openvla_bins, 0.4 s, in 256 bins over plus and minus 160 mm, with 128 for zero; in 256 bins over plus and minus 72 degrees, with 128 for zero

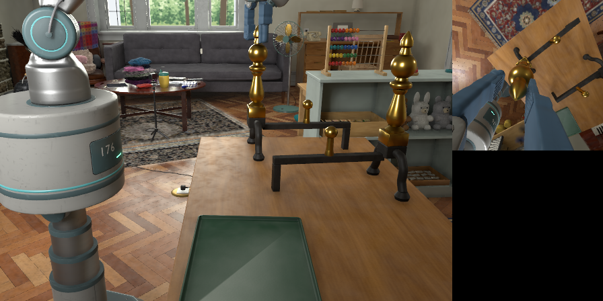R 103 -323 1172, 0 94 34, 62 26 -74, 43. Base. Camera 439, 0 -94 -34

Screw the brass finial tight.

134 125 137 128 54 102 121 128 128 128
